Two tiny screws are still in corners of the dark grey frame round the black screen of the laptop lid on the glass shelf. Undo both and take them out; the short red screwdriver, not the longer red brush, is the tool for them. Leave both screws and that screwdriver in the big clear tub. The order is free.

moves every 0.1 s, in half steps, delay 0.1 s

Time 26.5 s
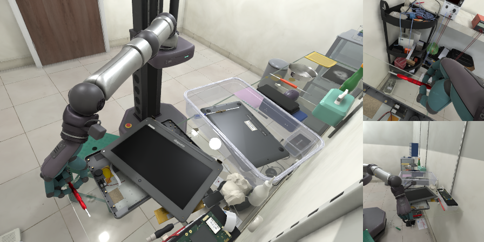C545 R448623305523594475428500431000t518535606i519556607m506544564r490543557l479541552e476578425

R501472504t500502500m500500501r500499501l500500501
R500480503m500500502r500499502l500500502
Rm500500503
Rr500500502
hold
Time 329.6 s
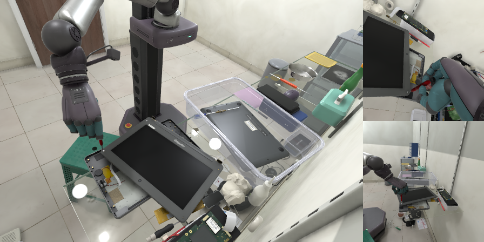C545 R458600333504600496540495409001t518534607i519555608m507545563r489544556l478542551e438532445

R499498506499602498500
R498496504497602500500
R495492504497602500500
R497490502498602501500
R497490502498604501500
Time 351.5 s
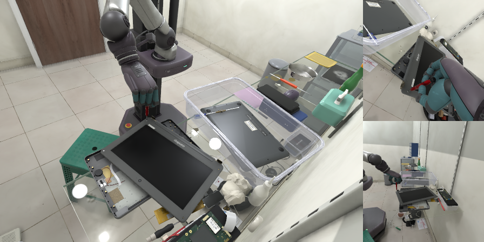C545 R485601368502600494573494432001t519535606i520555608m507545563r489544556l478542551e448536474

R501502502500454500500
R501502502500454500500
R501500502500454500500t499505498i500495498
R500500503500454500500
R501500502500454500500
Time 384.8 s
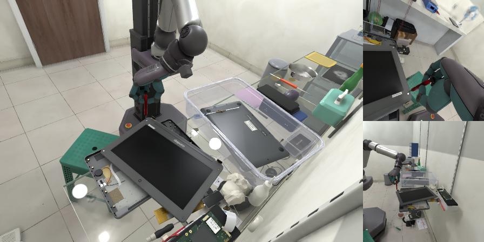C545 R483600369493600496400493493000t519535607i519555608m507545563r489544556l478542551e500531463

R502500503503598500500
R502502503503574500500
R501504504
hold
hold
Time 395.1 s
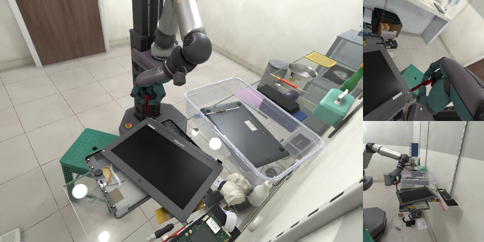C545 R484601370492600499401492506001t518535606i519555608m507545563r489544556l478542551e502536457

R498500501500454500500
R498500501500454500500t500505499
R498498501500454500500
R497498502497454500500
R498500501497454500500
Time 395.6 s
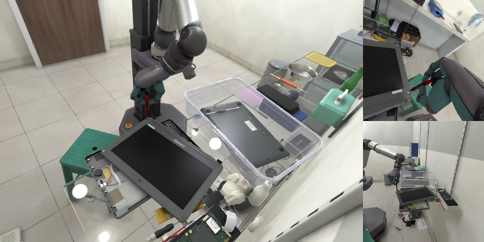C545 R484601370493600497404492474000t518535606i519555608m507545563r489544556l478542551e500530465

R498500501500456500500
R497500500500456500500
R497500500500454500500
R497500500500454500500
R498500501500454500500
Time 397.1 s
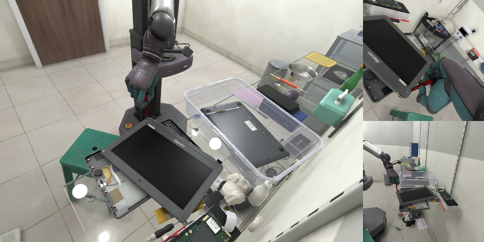C545 R484601369499600492466493406000t518535607i519555608m507545563r489544556l478542551e485521482

R499500498500454500500
R499500498499454498500
R499500498499454498500
R499500498499454498500
R499500498500454500500e431516493
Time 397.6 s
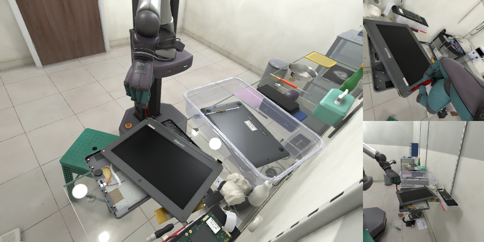C545 R484601368502600492497492400000t518535607i519555608m507545563r489544556l478542551e477521483

R500500500500454500500
R500500500500454500500
R500500500500454500500
R500500500500454500500
R500500500500454500500
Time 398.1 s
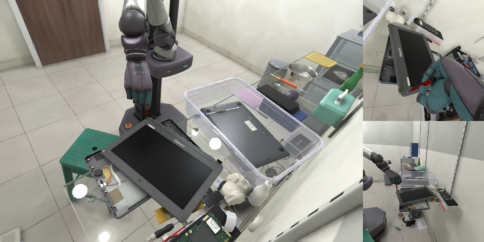C545 R484601368503600493528493404000t518535607i519555608m507545563r489544556l478542551e463525481

R500500500499454498500
R500500500499454498500
R500500500499454498500t501505498i500495498
R502500499500454500500
R502500499500454500500
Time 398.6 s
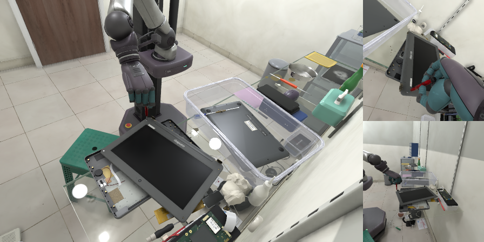C545 R484601368506600494557492418000t518535607i519555608m507545563r489544556l478542551e451532477

R503500500500454500500
R503500500500454500500
R501500502502454499500
R503502500502454499500
R503502500500454500500
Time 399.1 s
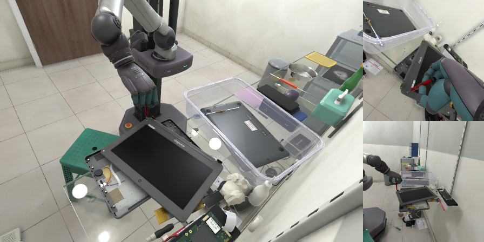C545 R484601367507600497580492441000t518535607i519555608m507545563r489544556l478542551e443541470

R503502500500454500500
R502500503500454500500
R502500503500454500500
R504500502500454500500
R504502502501456502500
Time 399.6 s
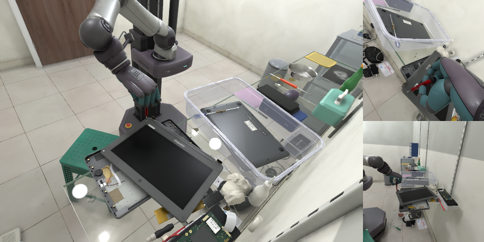C545 R485601367508600499595492469000t518535606i519555608m507545563r489544556l478542551e441549461

R504502502501456502500
R502502503501454502500
R502500503500454500500
R502502503500454500500
R502502503500454500500
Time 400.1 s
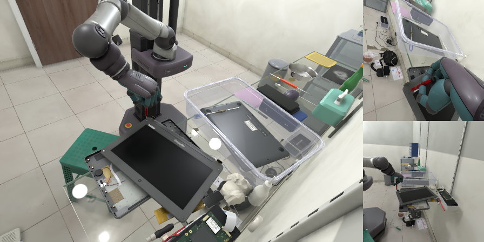C545 R485601367508600502600492500000t518535606i519555608m507545563r489544556l478542551e445557451

R502500503501454502500
R504502502501454502500
R505502504501458502500
R504502505501468502500
hold
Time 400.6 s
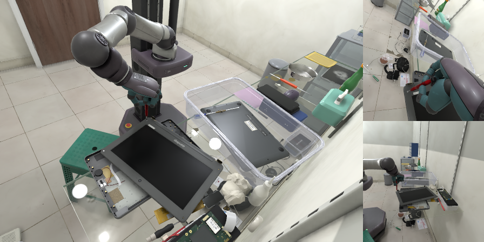C545 R486601368507600504595492531000t518535606i519555608m507545563r489544556l478542551e453565441

R500500503
hold
hold
hold
R501498502
R501496502
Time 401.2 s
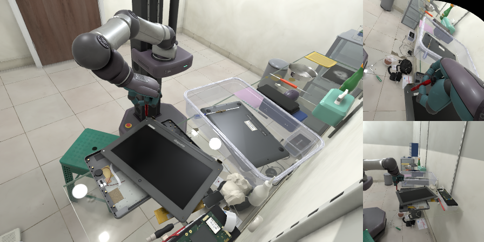C545 R486601368506600505593492536000t518535606i519555608m507545563r489544556l478542551e457567438

R501492502
R500492503498506501500
R498492504494530502500e449470542
R495492506491558502500
R493494508491582502500
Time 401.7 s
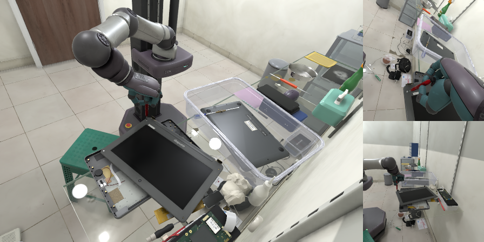C545 R486601367506600503595493529000t518535607i519555608m507545563r489544556l478542551e455566439

R495494506494594502500
R498498504497600500500
R500498503499602498500
R497498502499604498500
R497498502499604498500
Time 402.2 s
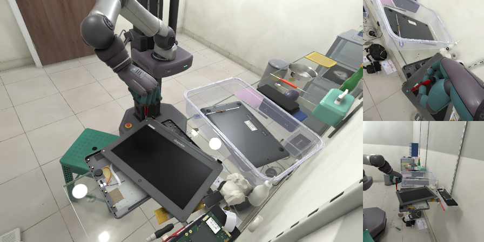C545 R485600368504600498594495466000t518535607i519555608m507545563r489544556l478542551e442550460

R495498504497604500500
R495498504497604500500
R496498505497602500500
R498498504498602501500
R498498504498602501500
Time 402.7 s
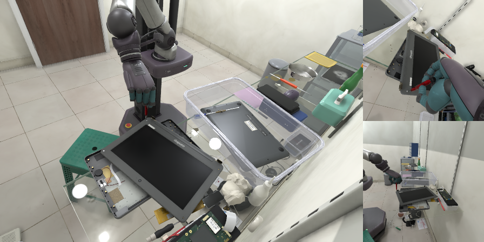C545 R484601368501600495548495413000t518535607i519555608m507545563r489544556l478542551e453531477

R498496504498602501500
R498494504497602500500
R498492504497602500500e606482504
R500492503497602500500e588494490
R500494503498602501500e572504475
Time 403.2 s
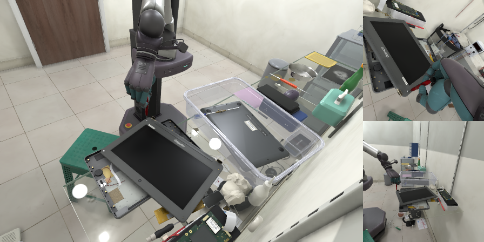C545 R484601369499600496480496402000t518535607i519555608m507545563r489544556l478542551e479521482

R498496501498604504500
R498496501498604504500
R500498503500604503500
R501498504500602503500
R501498504501602502500
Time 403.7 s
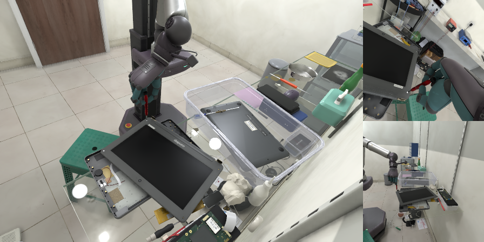C545 R483600369496600497421495439000t518535607i519555608m507545563r489544556l478542551e491524475

R501498504501602502500e540556411
R504498505501604502500
R504500505503604500500
R505500504503602500500
R504502505503600500500
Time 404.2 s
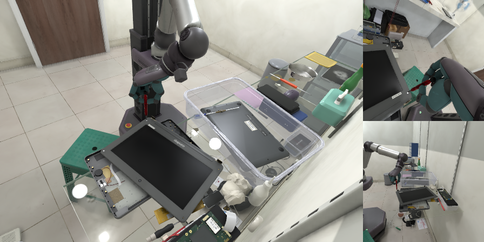C545 R484600369495600500400495506000t518535607i519555608m507545563r489544556l478542551e500534459

R504502505503576500500
R501504504
R500502503500518500500
hold
R500500503
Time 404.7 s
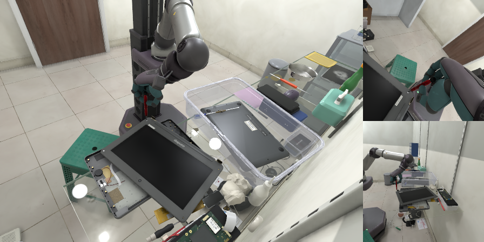C545 R484601370495600503411494545000t518535607i519555608m507545563r489544556l478542551e502547446

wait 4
R501500504
R501502504
hold
R500502503
hold
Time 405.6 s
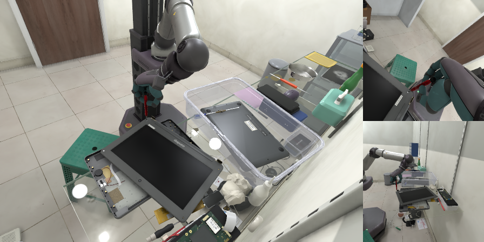C545 R484601370495600503411494545000t518535607i519555608m507545563r489544556l478542551e502547446

hold
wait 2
R498500501500486500500
R498500501500472500500
R498500501500460500500
R500500503500456500500e491460537
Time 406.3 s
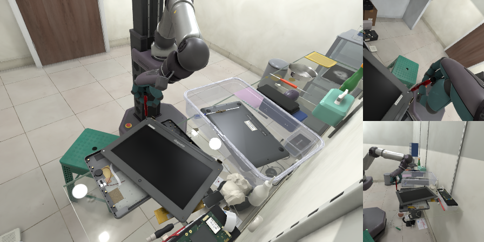C545 R484601370495600503407494537000t518535607i519555608m507545563r489544556l478542551e502545447

R500500500500454500500
R498500501500454500500
R498500501500454500500
R498500501500454500500
R498500501500454500500
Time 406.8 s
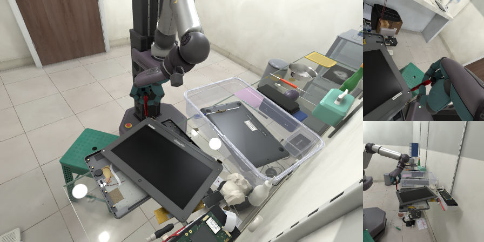C545 R484601370495600501400495507000t518535607i519555608m507545563r489544556l478542551e501537455

R497500500500454500500
R497500500500454500500
R498500501500454500500
R500500500500454500500
R500500500498454501500
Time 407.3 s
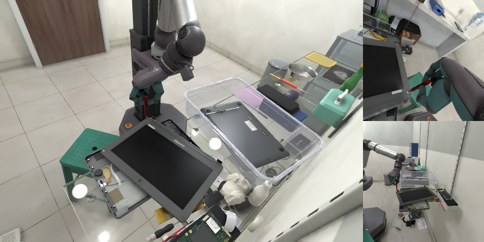C545 R484601369494600500403495475000t518535606i519555608m507545563r489544556l478542551e498531463

R500500500498454501500
R498500501500454500500
R498500501500454500500
R499500498500454500500
R497500500500456500500t499504498i501494497
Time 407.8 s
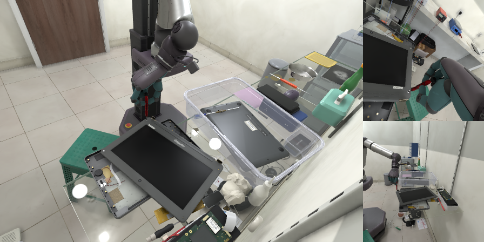C545 R484601369494600498417494445000t518535607i519555608m507545563r489544556l478542551e495526471

R498500501500456500500
R498500501499456498500
R500498500499454498500
R499500498500454500500
R500500500500454500500
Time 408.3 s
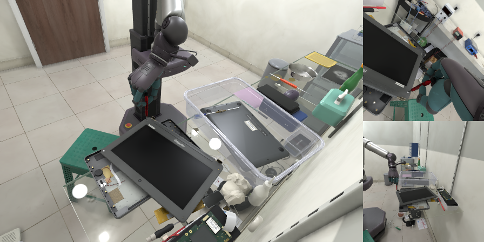C545 R484601368496600497438495422001t518534606i519555608m507545563r489544556l478542551e490523476

R500500500498454501500
R498500501499454498500e466494519
R498500501500454500500
R498500501500454500500
R500500500500454500500
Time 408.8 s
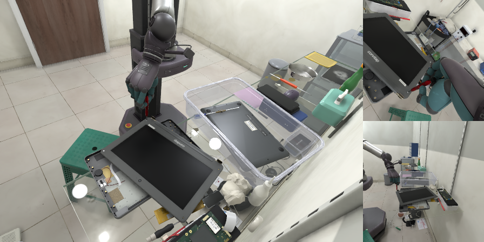C545 R484601368497600495466495406001t518534606i519555608m507545563r489544556l478542551e485522480

R500500500500454500500
R500500500500454500500
R500500500500454500500
R500500500499454498500
R500500500499454498500
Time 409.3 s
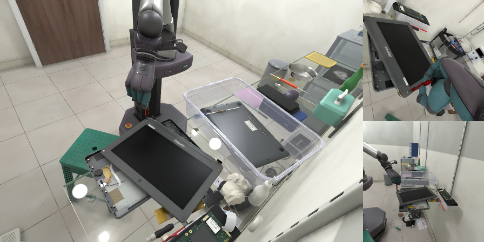C545 R484601368498600495497495400001t518534606i519555608m507545563r489544556l478542551e477522481

R500500500499454498500
R500500500500454500500
R500500500500454500500e430524488
R500500500500454500500
R500500500500454500500
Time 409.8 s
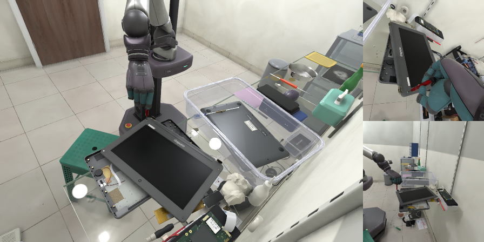C545 R485601367500600494529495404001t518534606i519555608m507545563r489544556l478542551e465525480

R501500502500454500500
R501500502500454500500
R501500502500454500500
R501500502500454500500
R501498502500454500500
